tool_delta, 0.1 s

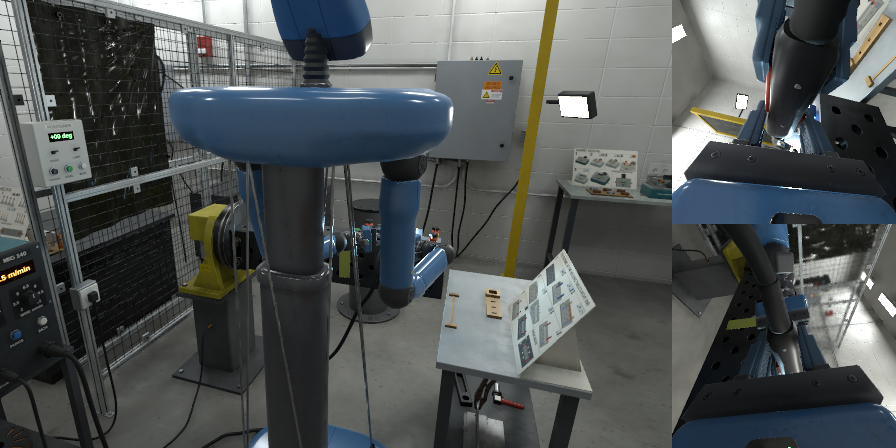R 207 541 1420, -74 7 67, -7 -100 2, 39. L 233 541 1489, 99 -8 10, 9 100 -3, 46. Base. Camera 791, 0 31 95, 100 -1 0

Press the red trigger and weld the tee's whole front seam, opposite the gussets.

R500503499499501500490 L500500501500500501491 B500500500
